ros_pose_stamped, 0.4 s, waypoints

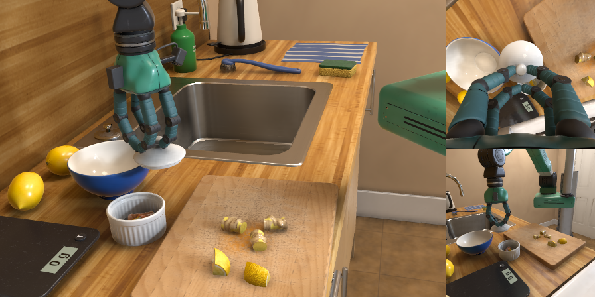R 280 541 125, 1 0 -100, -95 -32 -1, 14, tips 18 -14 146, 18 16 146, -18 7 143, -18 -4 143. Camera -474 777 459, 82 -40 -41, -46 -88 -6
pose: {position: {x: 0.2802, y: 0.5413, z: 0.1247}, orientation: {x: -0.812, y: 0.583, z: -0.004, w: 0.001}}
gripper: {position: 0.0136}
thumb: {thumb_x: 0.0185, thumb_y: -0.0137, thumb_z: 0.1462}
index: {index_x: 0.0184, index_y: 0.0160, index_z: 0.1460}
middle: {middle_x: -0.0184, middle_y: 0.0066, middle_z: 0.1429}
ring: {ring_x: -0.0184, ring_y: -0.0042, ring_z: 0.1429}

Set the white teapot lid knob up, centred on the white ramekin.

pose: {position: {x: 0.2286, y: 0.6014, z: 0.1067}, orientation: {x: -0.812, y: 0.583, z: 0.001, w: -0.002}}
gripper: {position: 0.0004}
thumb: {thumb_x: 0.0184, thumb_y: 0.0032, thumb_z: 0.1386}
index: {index_x: 0.0184, index_y: -0.0074, index_z: 0.1356}
middle: {middle_x: -0.0184, middle_y: -0.0081, middle_z: 0.1356}
ring: {ring_x: -0.0184, ring_y: 0.0105, ring_z: 0.1349}
